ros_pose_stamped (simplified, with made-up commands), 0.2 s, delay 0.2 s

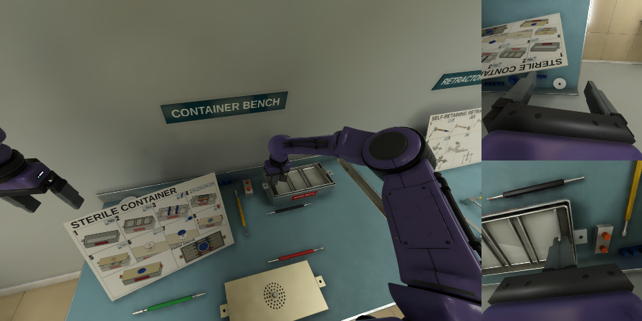R 598 -196 910, 1 -1 -100, -15 99 -1, 4. L 401 429 1147, 0 0 -100, 0 100 0, 94. Base. Camera 131 -7 1537, 69 -6 -72, -9 -100 0
right_pose: {position: {x: 0.5977, y: -0.1960, z: 0.9101}, orientation: {x: -0.077, y: 0.997, z: -0.007, w: 0.004}}
right_gripper: {position: 0.0036}
left_pose: {position: {x: 0.4007, y: 0.4294, z: 1.1472}, orientation: {x: 0.000, y: -1.000, z: 0.000, w: 0.000}}
left_gripper: {position: 0.0940}
base: {forward: 0.0000, left: 0.0000, turn_left: 0.000}

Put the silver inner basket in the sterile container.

right_pose: {position: {x: 0.5969, y: -0.1967, z: 0.8679}, orientation: {x: -0.076, y: 0.997, z: -0.010, w: 0.007}}
right_gripper: {position: 0.0004}
left_pose: {position: {x: 0.4005, y: 0.4293, z: 1.1473}, orientation: {x: 0.000, y: -1.000, z: 0.000, w: 0.000}}
base: {forward: -0.0001, left: 0.0000, turn_left: 0.001}
